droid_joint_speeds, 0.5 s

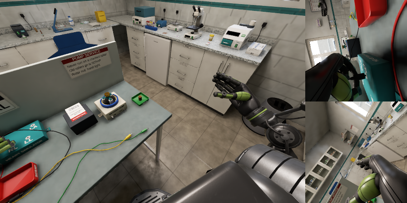R joints -30 13 67 142 -81 44 -124, 296 -386 307, 73 66 17, 66 -75 3, 96, tips 15 -12 123, 21 106 124, 4 106 125, -13 107 122, -28 104 102. L joints 77 55 -116 34 10 78 1, 577 440 64, 79 -31 -52, 31 95 -10, 1, tips 16 -35 106, 18 -56 109, 7 -45 63, -11 -43 56, -22 -41 51. Torso joints 445. Base. Camera 92 -34 556, 64 -30 -71, -42 -91 0

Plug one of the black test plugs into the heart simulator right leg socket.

[0.00, 0.00, 0.00, 0.00, -0.01, 0.00, 0.01, 0.00, 0.000, 0.000, 0.000, 0.000, 0.000, 0.000, 0.000, 0.000, 0.000, 0.000, 0.000, 0.000, 0.000, 0.000, 0.000, -0.10, -0.09, 0.03, -0.19, 0.04, 0.09, -0.02, 1.00, 0.000, 0.000, 0.000, 0.000, 0.000, 0.000, 0.000, 0.000, 0.000, 0.000, 0.000, 0.000, 0.000, 0.000, 0.000, 0.000, 0.000, 0.000, 0.000]
